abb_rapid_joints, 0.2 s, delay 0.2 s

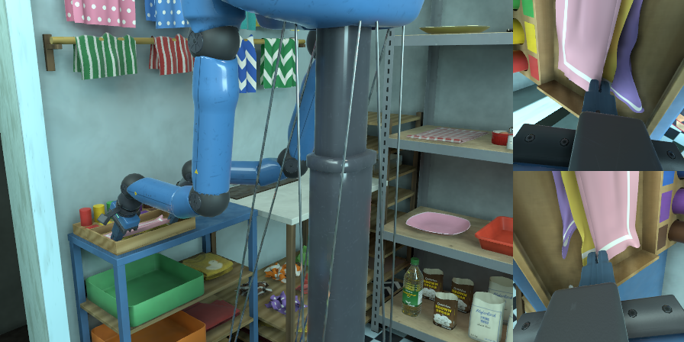R joints -31 9 80 -19 -62 -54, 552 -4 762, 55 -1 -84, 84 0 55, 2. L joints 0 -1 92 0 -58 -91, 553 216 761, 55 0 -84, -84 1 -55, 2. Torso joints 678. Base. Camera -734 965 1323, 66 -71 -24, -74 -68 -1
T_ROB_R: MoveAbsJ [-31.3,9.0,80.5,-19.1,-61.8,-53.5], vmax, fine, tool0;
T_ROB_R: g_MoveTo 2.0;
T_ROB_L: MoveAbsJ [0.2,-0.7,91.7,0.4,-57.6,-90.8], vmax, fine, tool0;
T_ROB_L: g_MoveTo 1.8;
Set_torso [677.9];
Set_base [0.0,0.0,0.0];

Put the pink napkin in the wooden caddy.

T_ROB_R: MoveAbsJ [-28.7,14.4,77.5,-10.3,-74.4,-59.8], vmax, fine, tool0;
T_ROB_R: g_MoveTo 28.2;
T_ROB_L: MoveAbsJ [0.2,5.8,88.9,0.1,-74.6,-90.7], vmax, fine, tool0;
T_ROB_L: g_MoveTo 27.7;
Set_base [0.0,0.1,0.0];
